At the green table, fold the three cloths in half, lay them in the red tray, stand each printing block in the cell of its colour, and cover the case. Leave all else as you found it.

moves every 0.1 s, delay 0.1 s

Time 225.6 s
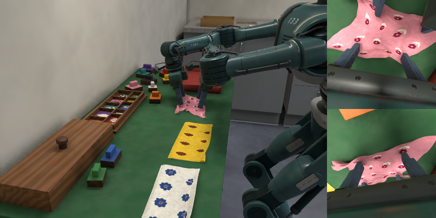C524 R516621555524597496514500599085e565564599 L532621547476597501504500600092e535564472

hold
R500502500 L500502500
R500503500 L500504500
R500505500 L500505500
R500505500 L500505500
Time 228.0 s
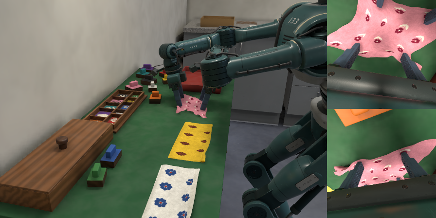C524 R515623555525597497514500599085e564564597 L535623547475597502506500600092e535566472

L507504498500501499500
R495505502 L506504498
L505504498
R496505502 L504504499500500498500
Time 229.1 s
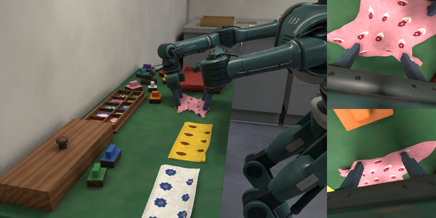C524 R513623556525597497515500599085e564564595 L538623546475597502507500600092e535566472

L504504499
R496505502 L504504499500500499500
R496505502500501501500 L505504499
R496505502 L506504498500501498500
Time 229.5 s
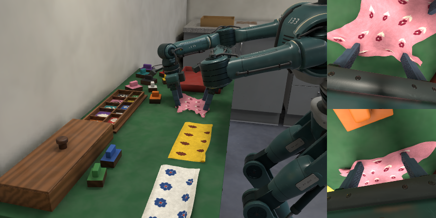C524 R513623556525597497515500599085e564564595 L538623546475597502508500600092e535566472

R496505502 L506504498
R495505502 L506504498
L506504498500500499500
R496505502 L506504499
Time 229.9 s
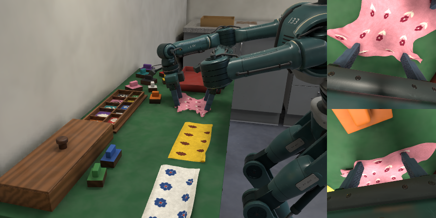C524 R513623556525597496516500599085e564564594 L540623546475597502509500600092e536566471

R496505502 L505504499
R496505503 L505505499
R496505503 L505505498
R496505503 L506505498500501498500
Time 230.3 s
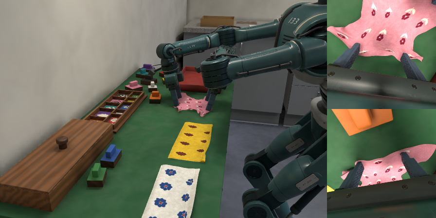C524 R512623556525597496516500599085e564564594 L541623545475597502509500600092e536566472

R495505502500501501500 L507505498
L507505498
R496505503 L506505498
R496505503 L506505498
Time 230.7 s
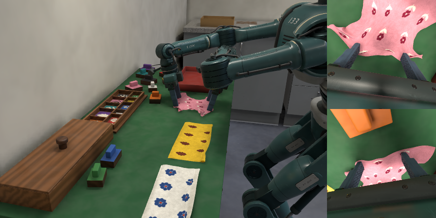C524 R511623556525597496517500599085e563563593 L542623545475597503510500599092e536567471

L506505498
R496506502 L506505498500500499500e500499500
L506505499
R496506502 L505505499500500498500
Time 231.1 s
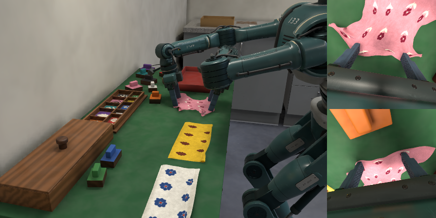C524 R511623556525597496517500599085e563563593 L543623545475597503510500599092e536566471

L504505499
hold
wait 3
R496506502500500502505 L504505499500500498504
R496506502500501501504 L505505499500500498503
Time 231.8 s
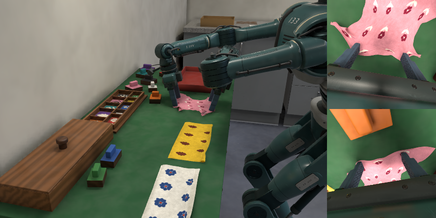C524 R511623556525597496517500599085e563563592 L544623545474597503511500599092e536566472

R496506503 L505505498
hold
R496505503 L504505498500500498500
R496505503499499502504 L505505498500500498503
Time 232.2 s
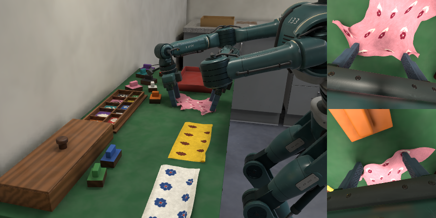C524 R510623556525597496518499598088e563563591 L545623544475597503511500599095e536566472

R496505503 L506505498
R496506504499500501503 L505505498500500499500
L505505498
R496506504 L505505498500500498503
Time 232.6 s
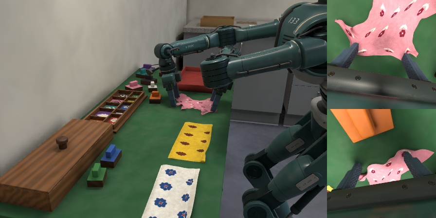C524 R509623556524597496519499598094e563563591 L546623544474597503512500599098e536566472

L505505498
R496506504500499501504 L505505498
R496506504 L505505498
R496506505499499501503 L505505498500500498503
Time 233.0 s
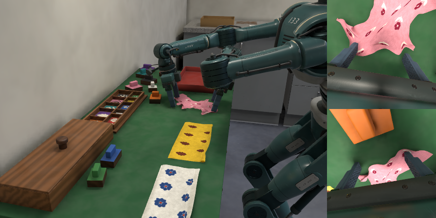C524 R509623556525597496519499598098e563563590 L547623544474597503513500599100e536566472

R495506505 L505505498
R495506505499499501503 L506505497
hold
R494506506499499501505 L507505497500500498504
R493506506 L508505496
R493506506499500501506 L509505496500500498505
R492506506 L510505496
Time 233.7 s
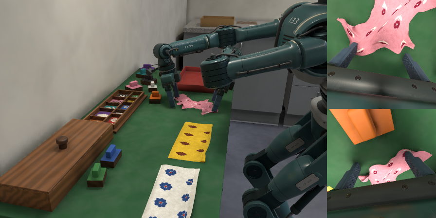C524 R509623556525597496519499598100e563563589 L547623544474597503513500599103e536566472

L505505498
R497506503 L505505498
R496506503499499502504 L505505498501500498503
hold
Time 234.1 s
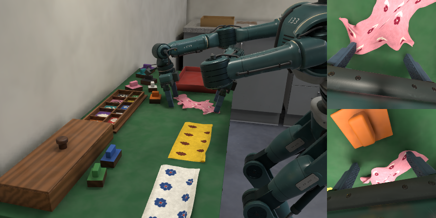C524 R508623557525597496520499598106e563562587 L549623543474597503514501599107e536567472

R496506504 L504505498
L504505498
hold
hold
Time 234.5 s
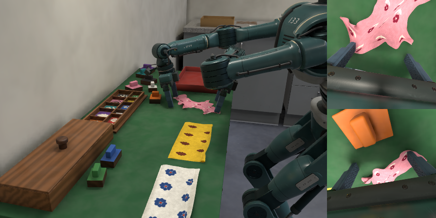C524 R507623557524597496520499598109e562562587 L550623543475597504515500599110e536567472

hold
R497506503499499501500
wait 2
R498503502 L502502499
R500499500499499502488 L500498499500499498487
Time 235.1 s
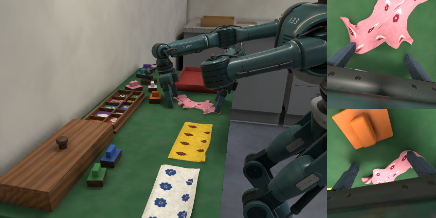C524 R507623557525597496520499598109e562562587 L550623543474597504515500599110e536567472

R502492499499499503500 L498491500500500497500
R505485498499499504478 L495484500500501496480
R507481499500500504500 L494481499500502495500
R507481500501500504486 L494481497500502495489
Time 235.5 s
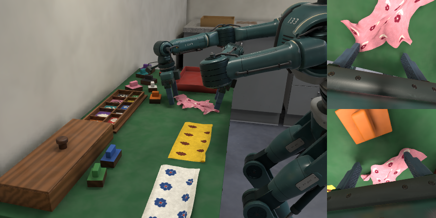C524 R508620556521598496519500598091e563561593 L549620543478598503516500599089e535565471

R507482501501500504500 L494482496499502496500
R506481502501500504488 L495482495499502496488
R506480504500500504500 L494481493499502496500
R506480506500500504492 L494480491499502496491
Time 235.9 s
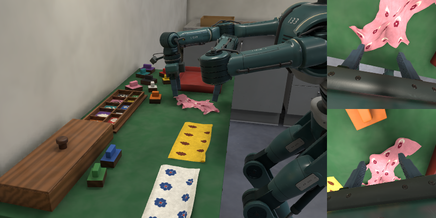C524 R511612557515599498519500598068e564558601 L547612541485599503519500598069e535561468

R506481508501500504500 L495481491499503496500e498487488
R504484509501500503500 L496484492499502496500
R503490506 L497490494
R501496503500500501500
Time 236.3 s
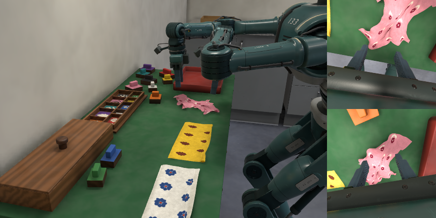C524 R513604560509600498519500598060e566555608 L545604538491600502523500597060e534557463

L500500499
hold
hold
hold
hold
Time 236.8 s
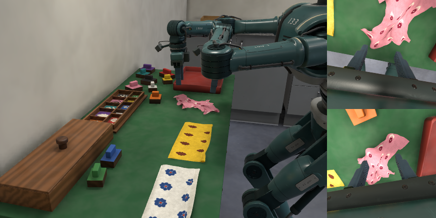C524 R513603560508600498519500598060e566555609 L545603537491600502522500597060e534556463

hold
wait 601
R501500503500497500503 L499500497500504500500
R502500506500495500497 L498500493500507499503
R502500508500493501500 L497501489500509499500
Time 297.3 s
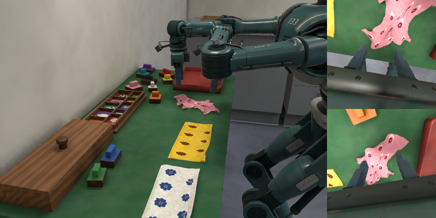C524 R514603561508600499517500599063e566555609 L544603536491600502526500597060e534556462

R503500508500493501492 L496501488499510499496
R503500510500491501500 L495500487499512499500
R504501511500490501497 L495500486499513499493
R506501512500489502500 L494501484499515499500
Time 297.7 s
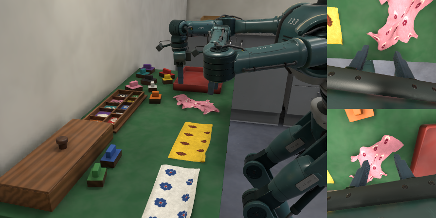C524 R515603565507600499505500600052e568555613 L543603531494600502541500591054e535556457

R507501512500488502496 L494501483499517499497
R507501512500487502500 L494501483499518498500
R508501511499486501497 L495501484499519498500
R509501510499486501500 L495501486499519499500
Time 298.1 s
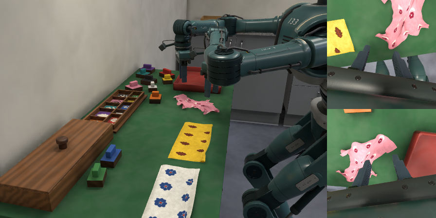C524 R518603570504600500487500599045e571555619 L540604524496600502562500578051e537556449

R508501508500486502497 L495501488499519499496
R508502505500486502500 L496502491498518499500
R508502503500487502500 L496502493498517498500
R507502502500488502500 L497502496499517498500e501497496
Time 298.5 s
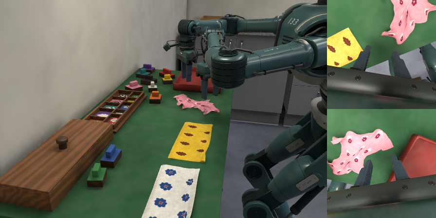C524 R521604573501600500467500594042e574555624 L539604519498600501581501558047e538556444

R506502500499488501496 L498501498500516499497e501497497
R507502499498488502500 L498501499500516500507
R508502498498488502500 L498502501500515500500
R509502496497487503500 L499503501500516500500
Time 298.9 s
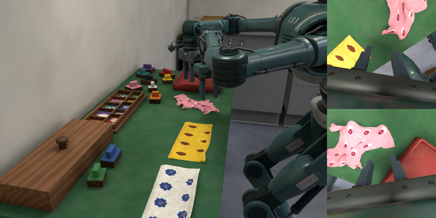C524 R524605573499600499453500588038e576555627 L538605518500600501592500540044e539555443

R510502495497487503497 L499503502501516500497
R512503495497487503507 L499504502501516500507
R514504495497487502500 L499504502501517500500
R516505494497486503500 L499505503501519500500
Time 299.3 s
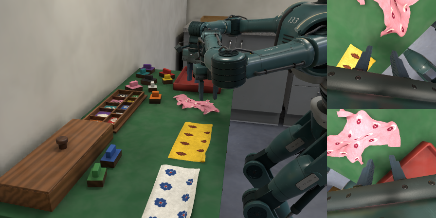C524 R529606571495600494435501576035e579557631 L537606519500600501599499515041e539556443

R517506493497485503496 L498506504501519500497
R517507492496484503500 L499508504501519500500
R517508492496485503495 L499508504501519501506
R517508492496485503500 L499509504501518501500
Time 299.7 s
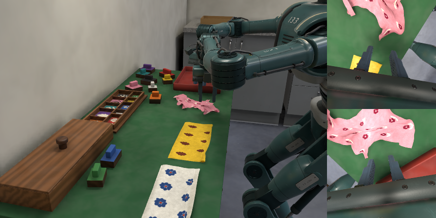C524 R535609568492599487420501559029e583559635 L536609520501600502599499487037e539557444

R517508492497486503500 L499509504501517500500
R514509493498488502500 L499510504501515500500e499501503
R512509492498491502500 L499510505501512500500
R510512491498495501500 L500511506
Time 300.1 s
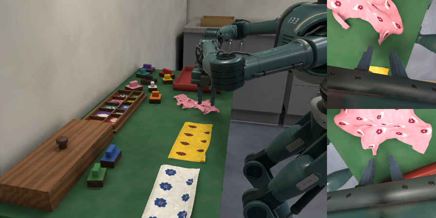C524 R542612565491598482410500543029e587562637 L536613522501600503593500464037e538559445

R508514489499498500503 L501513506500502500497
R505515488 L501515507
R504513489500500500497 L500513506
R502508493 L500508503
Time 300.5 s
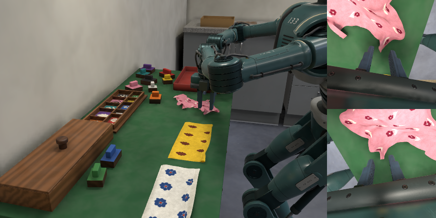C524 R545617561492598481408500540032e587566636 L536618525501600503592500460034e538561448

L501503501
hold
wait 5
L499499500
hold
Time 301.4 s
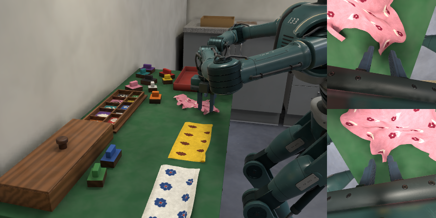C524 R545619559491598481409500540027e586567635 L536620525501600503592500460034e538562449

hold
hold
R500503501 L500503499
R499505501 L500505499
R498507501 L501507498
